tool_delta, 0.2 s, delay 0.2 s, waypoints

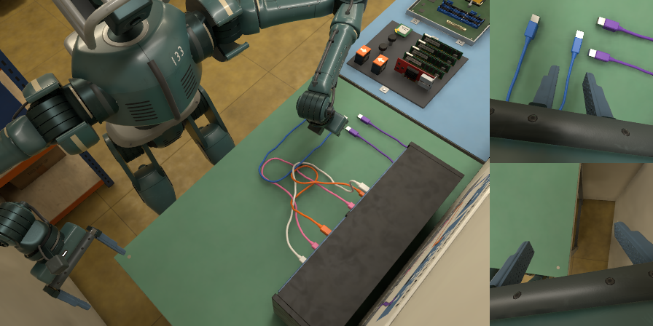R -359 775 184, 46 85 -24, -45 0 -89, 110. L 155 892 610, 31 88 37, 77 0 -64, 34. Base. Camera 1807, -8 87 49, 100 9 0

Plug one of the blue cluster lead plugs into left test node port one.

R500500500 L500500503501500499500 B500500500
